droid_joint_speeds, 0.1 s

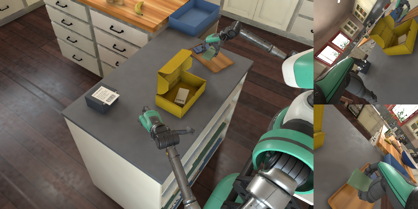R joints 38 52 -18 89 45 -72 9, 584 -412 942, 0 -9 -100, 100 0 0, 48, tips 15 14 124, 24 77 125, 7 77 125, -10 42 56, -22 42 51. L joints 17 61 -7 122 64 -50 -6, 516 236 1021, 40 -8 -91, -72 59 -37, 92, tips 15 7 124, 24 -100 125, 6 -100 125, -10 -40 66, -21 -40 60. Torso joints 276. Base. Camera 125 715 1871, 39 -52 -76, -81 -59 0

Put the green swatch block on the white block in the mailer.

[-0.07, 0.21, 0.00, 0.26, 0.54, 0.02, -0.48, 0.66, 0.000, 0.000, 0.000, 0.000, 0.000, 0.000, 0.000, 0.000, 0.000, 0.000, 0.000, 0.000, 0.000, 0.000, 0.000, -0.02, 0.00, 0.00, 0.00, -0.01, 0.01, 0.00, 0.04, 0.000, 0.000, 0.000, 0.000, 0.000, 0.000, 0.000, 0.000, 0.000, 0.000, 0.000, 0.000, 0.000, 0.000, 0.000, 0.005, 0.000, 0.000, 0.00]
